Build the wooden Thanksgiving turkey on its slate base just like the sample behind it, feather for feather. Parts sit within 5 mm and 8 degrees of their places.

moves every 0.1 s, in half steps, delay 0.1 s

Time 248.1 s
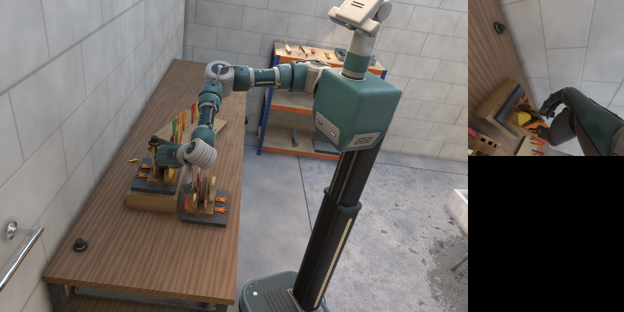C533 R470671502506570571401497511026t515526624i524567626m506567625r490540566l479540559e504611540

R468442597474508503500
R469448599472510505500e511466629
R472452604472510505500
R473456607471510507500
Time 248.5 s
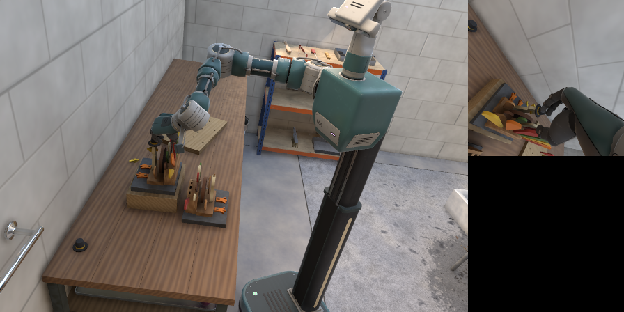C533 R463661522507583556401497517026t515526624i524567626m506567625r490540566l479540559e503604566

R479462610471510507500
R480466611471510507500
R482472613473510507500e561494618
R484478614473510507500e568498609
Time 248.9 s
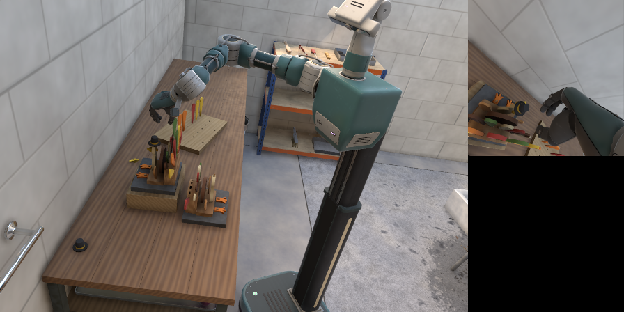C533 R458654543506593537403497524026t515526624i524567626m506567625r490540566l479540559e511601592

R488484615473508507500e577504606
R492490616475508508500e582510597
R495496617477508508500e584514587
R498500615479508509500e585512575
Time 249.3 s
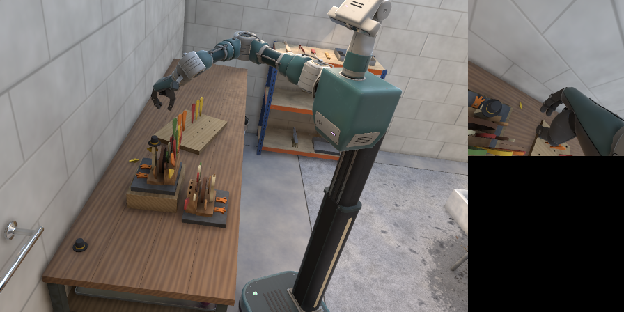C533 R455652566503598519405497530026t515526624i524567626m506567625r490540566l479540559e526601613

R500506616481506509500
R500510614481506507500
R503518613484506506500
R505522611488504505500
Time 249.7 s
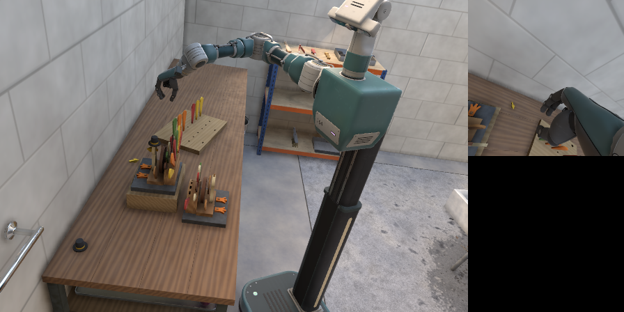C533 R454654589499600505406497535026t515526624i524567626m506567625r490540566l479540559e543604627

R510528610493504504500
R512534609
R513540605
R514544601
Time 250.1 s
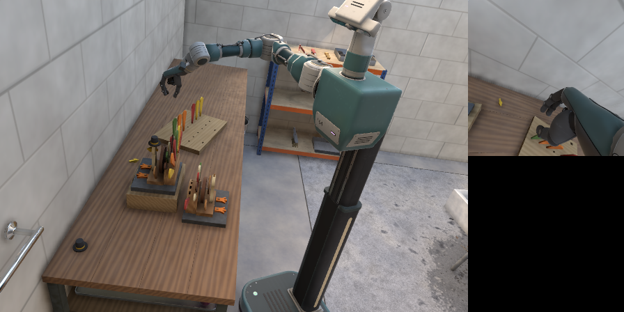C533 R455660611497600500407497537026t515526624i524567626m506567625r490540566l479540559e555605634

R517550598
R520556596
R521562593
R520566586
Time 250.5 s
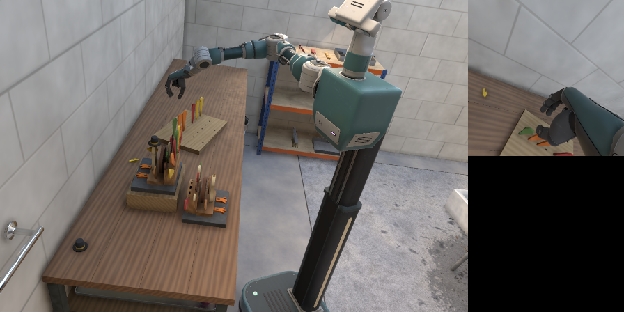C533 R457671631497600500407497537026t515526624i524567626m506567625r490540566l479540559e562605636

R522576579
R522582570
R517578552
R512570532
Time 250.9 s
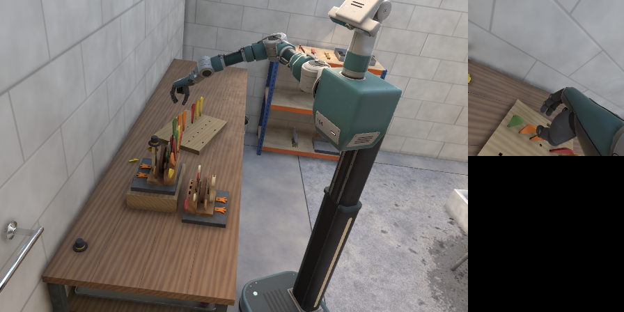C533 R461687647496600500407497537026t515526624i524567626m506567625r490540566l479540559e562605636

R507552512
R503536503
R502516499
hold
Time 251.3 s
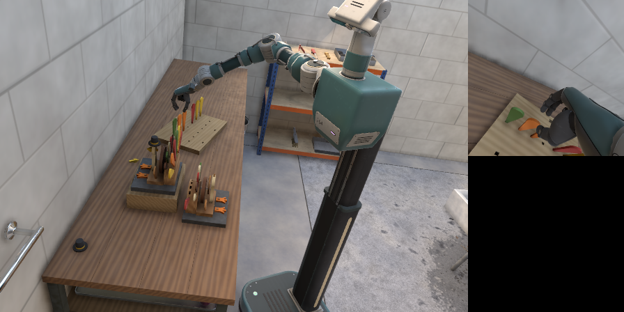C533 R461697650496600500407496537026t515526624i524567626m506567625r490540566l479540559e557606635

hold
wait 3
R503498495
R502498492
hold
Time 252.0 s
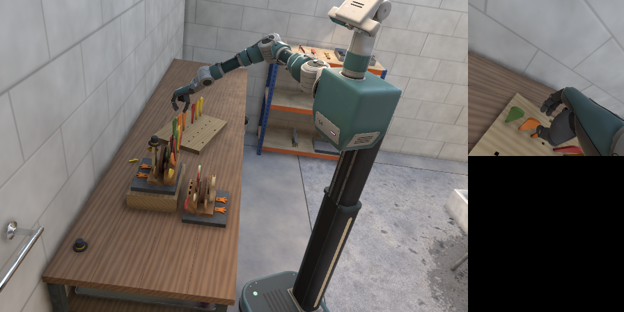C533 R461697650496600501407496538026t515526624i524567626m506567625r490540566l479540559e557606634

hold
hold
R503528495
R502554494t500502500i500498500m500498500
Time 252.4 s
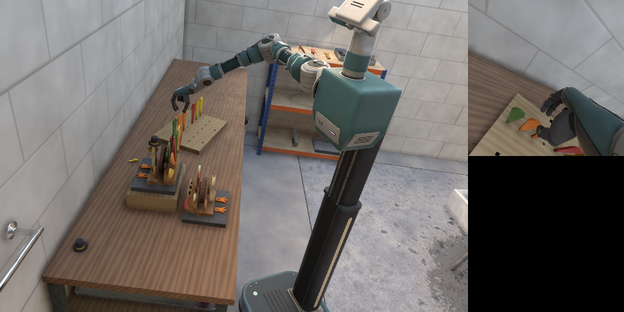C533 R461697650496600501407496538026t515526624i524567626m506567625r490540566l479540559e557607634

R499562496t500505499i500497499
R501546498499500502500t500502500i500498500
R503524497m500499500
hold
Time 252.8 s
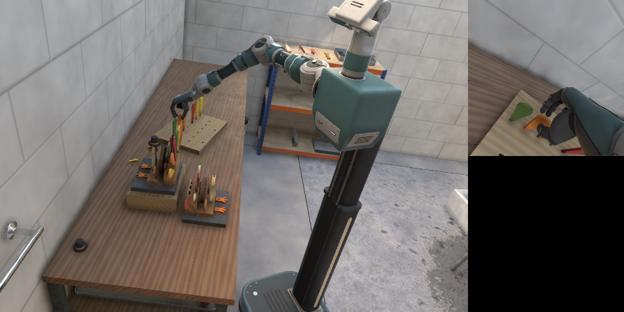C533 R460707649496600500407496538020t515530624i524565625m506566625r490540566l479540559e550609631

hold
Rt500503500i500496500m500498500
Rt500505500i500494500m500496500
Rt500505500i500494500m500496500
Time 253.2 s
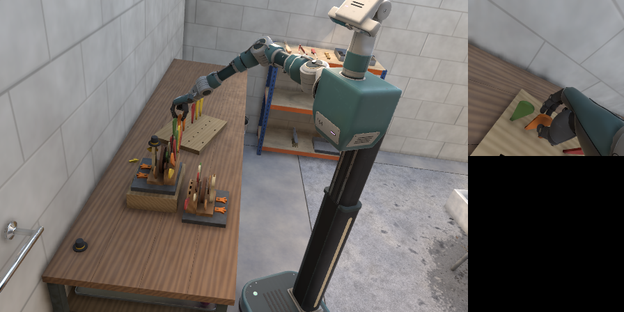C533 R460708650495600500407496538020t515529624i524564626m506565625r490540566l479540559e550610631

Rt500505500i500493499m500496500
Rt500505500i500493499m500496500
Rt500505500i500494500m500495500
Rt500505500i500496500m500495500
